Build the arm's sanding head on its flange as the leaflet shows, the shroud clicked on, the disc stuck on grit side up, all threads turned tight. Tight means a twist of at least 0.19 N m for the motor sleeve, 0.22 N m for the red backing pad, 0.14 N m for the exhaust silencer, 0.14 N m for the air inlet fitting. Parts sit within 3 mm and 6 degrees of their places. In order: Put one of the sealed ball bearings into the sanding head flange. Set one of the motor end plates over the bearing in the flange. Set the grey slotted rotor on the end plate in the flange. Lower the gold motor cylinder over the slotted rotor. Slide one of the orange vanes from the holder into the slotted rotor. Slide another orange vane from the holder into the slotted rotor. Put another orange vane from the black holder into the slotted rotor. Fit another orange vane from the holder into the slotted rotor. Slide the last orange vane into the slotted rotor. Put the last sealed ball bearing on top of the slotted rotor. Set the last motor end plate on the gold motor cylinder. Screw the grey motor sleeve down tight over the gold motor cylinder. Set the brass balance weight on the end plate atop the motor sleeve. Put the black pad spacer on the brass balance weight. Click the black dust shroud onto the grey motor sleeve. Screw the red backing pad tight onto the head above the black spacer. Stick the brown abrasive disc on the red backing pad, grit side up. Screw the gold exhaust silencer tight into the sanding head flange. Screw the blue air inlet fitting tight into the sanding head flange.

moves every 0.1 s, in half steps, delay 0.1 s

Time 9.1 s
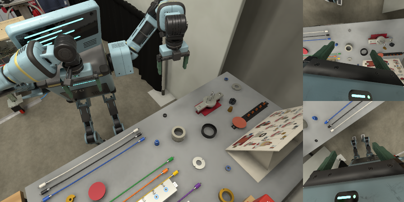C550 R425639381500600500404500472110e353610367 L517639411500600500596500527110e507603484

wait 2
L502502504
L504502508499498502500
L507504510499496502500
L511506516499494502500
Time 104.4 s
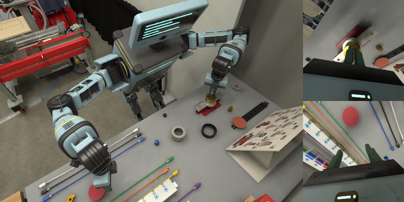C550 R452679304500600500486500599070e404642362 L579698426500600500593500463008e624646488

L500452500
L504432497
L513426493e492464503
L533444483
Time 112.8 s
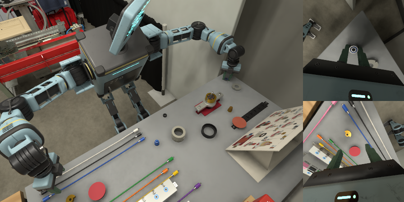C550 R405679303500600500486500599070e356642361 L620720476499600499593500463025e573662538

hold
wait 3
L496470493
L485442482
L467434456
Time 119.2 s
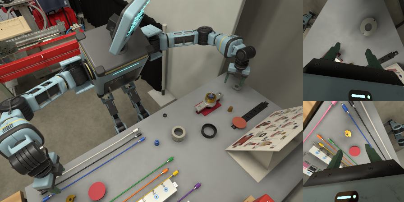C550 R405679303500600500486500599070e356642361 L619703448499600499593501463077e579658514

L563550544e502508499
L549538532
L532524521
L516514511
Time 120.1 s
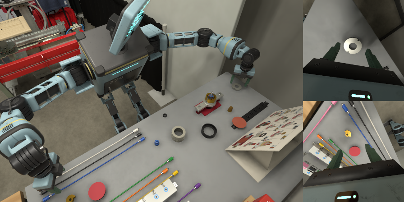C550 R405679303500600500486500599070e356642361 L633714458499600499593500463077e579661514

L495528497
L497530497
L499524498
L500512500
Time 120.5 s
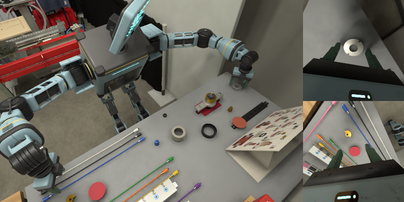C550 R405679303500600500486500599070e356642361 L632718457499600499593500463077e579662514

hold
L500500500
L500500500500500500460
L500500500500500500460
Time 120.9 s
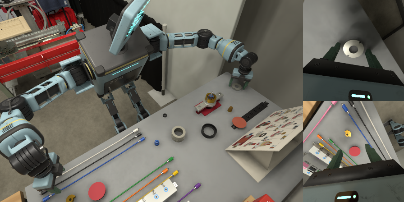C550 R405679303500600500486500599070e356642361 L632720457499600499593500463077e579663514

L500500500500500500460
L500500500500500500460
L500500500500500500490
L500500500500500500490
L500500500500500500490
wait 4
L492470496
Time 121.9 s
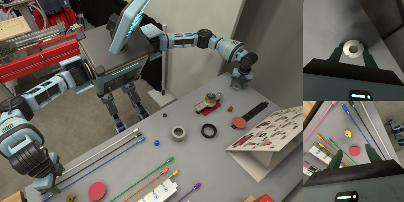C550 R405679303500600500486500599070e356642361 L632720457499600499593500463059e579663514

L484440489
L459432471500502500500
L437436456500506500500
L427438451502508499500e501478496
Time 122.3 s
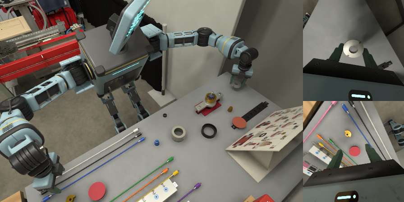C550 R405679303500600500486500599070e356642361 L626708453500600499592500462059e579660515

L426440449501506502500e501474489
L424438447501506502500
L424440449500508500500
L424440447500508500500
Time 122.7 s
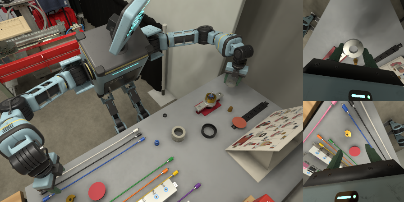C550 R405679303500600500486500599070e356642361 L609694442500600499590500457059e579655513

L424446447501508502500
L419460445501508502500
L416480444500508500500e498482461
L415496442500508500500e497488459
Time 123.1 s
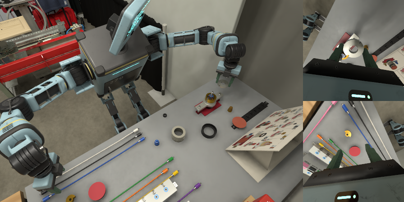C550 R405679303500600500486500599070e356642361 L591684430500600500587500451059e579652505

L418506445501506502500e496494457
L446524463501504502500
L478536484
L497528497498502501500
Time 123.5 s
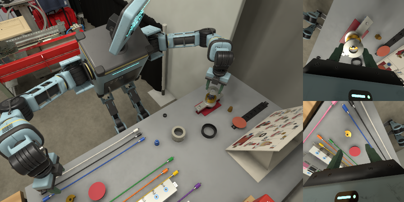C550 R405679303500600500486500599070e356642361 L577688421500600500585500448059e578650496

L500512500
L500502500500500500500
hold
hold
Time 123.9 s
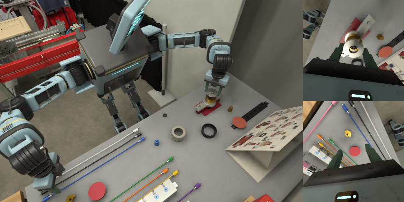C550 R405679303500600500486500599070e356642361 L577690420500600500585500448059e579652496

hold
hold
L500514500
L502530499
L503530501
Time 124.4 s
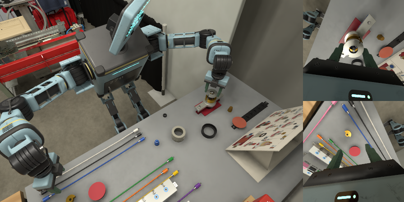C550 R405679303500600500486500599070e356642361 L577693420500600500585500448059e579652496

L501518502
L500508500
hold
hold
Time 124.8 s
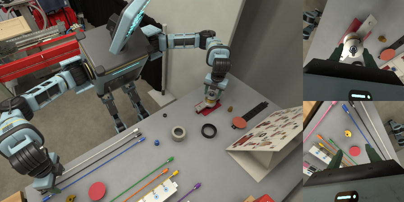C550 R405679303500600500486500599070e356642361 L577696421500600500585500448059e579654497

hold
L498506501
L498510501
L500508500
L500502500500500500511
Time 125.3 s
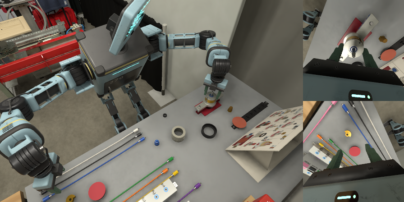C550 R405679303500600500486500599070e356642361 L577698421500600500585500448059e579655497

hold
hold
hold
L500496500
L500470500
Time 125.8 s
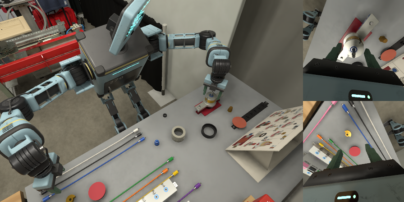C550 R405679303500600500486500599070e356642361 L577698421500600500585500448070e579655497

L499442496
L484434484500496500500e493466479
L469442470500490500520
L450468451500474500500
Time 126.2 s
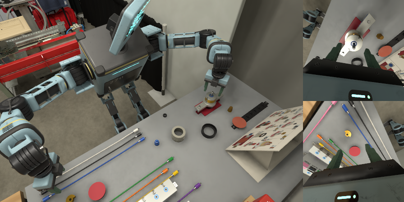C550 R405679303500600500486500599070e356642361 L576688419500600500586500449070e578651495

L437494437500456500500
L431510430500448500500
L431516432500448500500e477492432
L432526434500448500500e475498432
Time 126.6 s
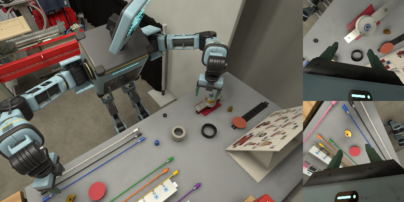C550 R405679303500600500486500599070e356642361 L563684407500600500597500475090e575648481

L435532437498450501500e474506435
L434538435498448501500e470506436
L435540437500448500500e465506434
L437534437500450500500
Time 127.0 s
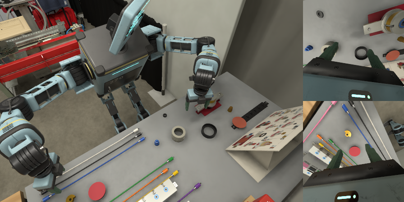C550 R405679303500600500486500599070e356642361 L549690394500600500600500510090e569648466

L437538437498450501500
L437538439498450501500
L441536442500452500500
L453526454500462500500
